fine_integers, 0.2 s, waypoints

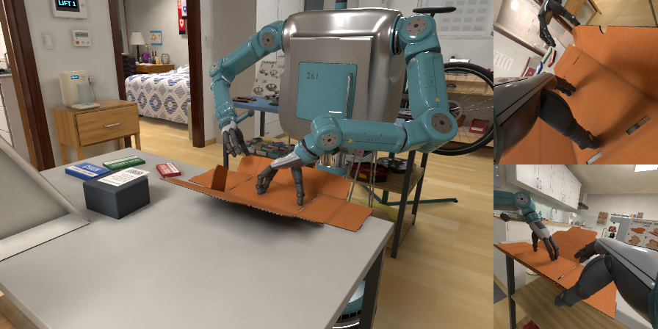R 343 -173 67, 15 67 -73, 89 22 39, 87, tips 16 -4 124, 21 99 126, 4 98 125. L 447 38 14, 18 -2 -98, -1 100 -2, 96, tips 15 13 122, 22 -106 124, 4 -107 125. Base. Camera 1199 476 415, -76 -56 -34, -60 80 1
34267,-17338,6743,-15065,-22353,-9964,8728,1556,-402,12446,2138,9856,12587,393,9796,12514,44662,3762,1411,-125,29570,-266,9600,1510,1321,12168,2156,-10561,12381,409,-10659,12503,0,0,0

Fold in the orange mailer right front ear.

34784,-17975,6000,-14813,-22337,-10807,8750,1557,-418,12442,2136,9855,12588,394,9811,12515,44453,3951,172,-139,29693,-140,8897,1781,776,12286,2156,-10161,12481,424,-10071,12711,-3,-16,-1
